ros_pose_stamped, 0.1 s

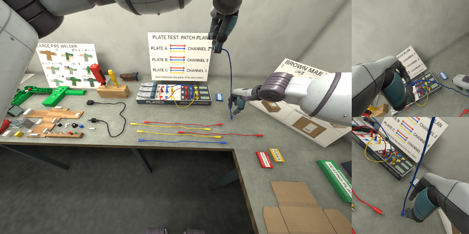R 695 -306 859, -3 -2 -100, 97 22 -4, 15, tips 21 34 153, 23 82 155, 9 55 93. L 692 -120 1172, 7 4 -100, -100 -1 -7, 0, tips 24 -44 133, 27 -68 135, 9 -56 79. Base. Camera 223 2 1351, 63 3 -78, 4 -100 0
right_pose: {position: {x: 0.6949, y: -0.3059, z: 0.8585}, orientation: {x: -0.624, y: -0.781, z: 0.018, w: 0.008}}
right_gripper: {position: 0.0146}
right_thumb: {thumb_x: 0.0214, thumb_y: 0.0336, thumb_z: 0.1532}
right_index: {index_x: 0.0228, index_y: 0.0824, index_z: 0.1552}
right_middle: {middle_x: 0.0087, middle_y: 0.0547, middle_z: 0.0926}
left_pose: {position: {x: 0.6921, y: -0.1198, z: 1.1719}, orientation: {x: -0.710, y: 0.703, z: -0.010, w: 0.040}}
left_gripper: {position: 0.0000}
left_thumb: {thumb_x: 0.0242, thumb_y: -0.0443, thumb_z: 0.1326}
left_index: {index_x: 0.0275, index_y: -0.0685, index_z: 0.1350}
left_middle: {middle_x: 0.0087, middle_y: -0.0559, middle_z: 0.0787}
base: {forward: 0.0000, left: 0.0000, turn_left: 0.000}

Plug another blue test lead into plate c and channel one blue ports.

right_pose: {position: {x: 0.6959, y: -0.2951, z: 0.8532}, orientation: {x: -0.624, y: -0.781, z: 0.017, w: 0.007}}
right_gripper: {position: 0.0148}
right_thumb: {thumb_x: 0.0208, thumb_y: 0.0334, thumb_z: 0.1532}
right_index: {index_x: 0.0224, index_y: 0.0825, index_z: 0.1552}
right_middle: {middle_x: 0.0086, middle_y: 0.0547, middle_z: 0.0923}
left_pose: {position: {x: 0.6986, y: -0.0845, z: 1.1645}, orientation: {x: -0.710, y: 0.703, z: -0.010, w: 0.039}}
left_thumb: {thumb_x: 0.0259, thumb_y: -0.0548, thumb_z: 0.1275}
left_index: {index_x: 0.0304, index_y: -0.0566, index_z: 0.1279}
left_middle: {middle_x: 0.0087, middle_y: -0.0559, middle_z: 0.0786}
base: {forward: -0.0001, left: 0.0000, turn_left: 0.000}
